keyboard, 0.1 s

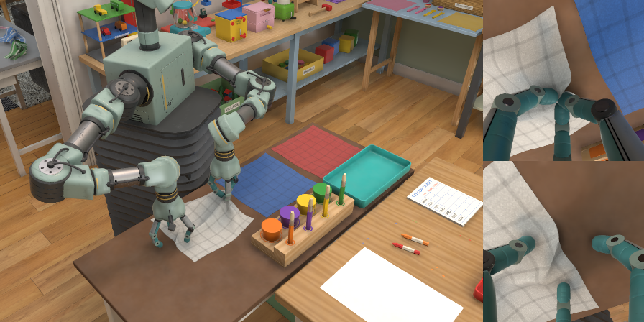R -213 992 1000, 0 100 0, -96 0 29, 74, tips 0 -45 147, 39 22 147, -39 23 147. L -57 950 1136, 0 100 0, 73 0 68, 1, tips 0 1 145, 13 -8 143, -7 -6 143. Base. Camera 1009, -1 59 81, 100 1 0

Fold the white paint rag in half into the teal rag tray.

R> f1 L> x1
